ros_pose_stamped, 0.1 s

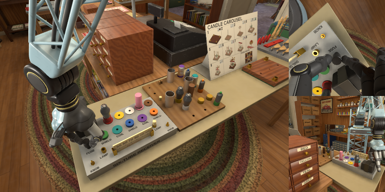R 744 128 87, 0 3 -100, 91 42 1, 22, tips 0 -24 175, 30 107 171, 0 21 178, -30 99 176. Camera 398 239 560, 44 -59 -68, -82 -58 -3
pose: {position: {x: 0.7441, y: 0.1284, z: 0.0867}, orientation: {x: -0.537, y: -0.843, z: -0.013, w: 0.008}}
gripper: {position: 0.0219}
thumb: {thumb_x: 0.0000, thumb_y: -0.0239, thumb_z: 0.1752}
index: {index_x: 0.0303, index_y: 0.1075, index_z: 0.1707}
middle: {middle_x: 0.0000, middle_y: 0.0214, middle_z: 0.1776}
ring: {ring_x: -0.0303, ring_y: 0.0988, ring_z: 0.1756}

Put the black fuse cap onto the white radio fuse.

pose: {position: {x: 0.7442, y: 0.1287, z: 0.0865}, orientation: {x: -0.462, y: -0.887, z: -0.015, w: 0.007}}
gripper: {position: 0.0229}
thumb: {thumb_x: 0.0000, thumb_y: -0.0249, thumb_z: 0.1752}
index: {index_x: 0.0303, index_y: 0.1077, index_z: 0.1705}
middle: {middle_x: 0.0000, middle_y: 0.0224, middle_z: 0.1776}
ring: {ring_x: -0.0303, ring_y: 0.0978, ring_z: 0.1759}
